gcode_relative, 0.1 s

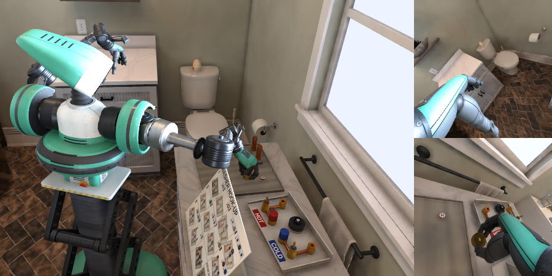R 258 -604 913, -1 1 -100, -28 -96 0, 26, tips 15 25 124, 24 68 126, 6 66 125, -10 42 56, -22 41 51. L 489 82 1237, 0 0 -100, -100 0 0, 96, tips 15 12 123, 21 -106 124, 4 -106 125, -13 -107 122, -28 -104 102. Base. Camera -918 -646 1884, 81 16 -56, 22 -97 4

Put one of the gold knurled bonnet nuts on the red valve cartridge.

T1 G91 G1 X-17.1 Y-16.5 Z7.4 A0.1 B0.0 C1.2 S11.7
